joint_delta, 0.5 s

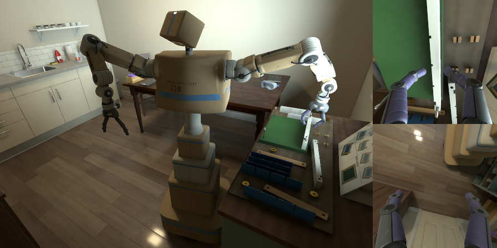R joints -38 136 19 129 -46 10 67, 295 -367 148, 0 0 -100, 0 100 0, 126, tips 0 -74 146, 0 74 147. L joints -17 114 -111 85 41 35 -4, -70 673 110, -4 -13 -99, 26 96 -14, 36, tips 0 27 146, 0 -26 147. Torso joints 519. Base. Camera 1073 329 713, -82 -29 -49, -30 95 -6

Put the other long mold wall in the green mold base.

R501500500501500500501500 L416623702596400485572500t500499500i500500500 B500500500
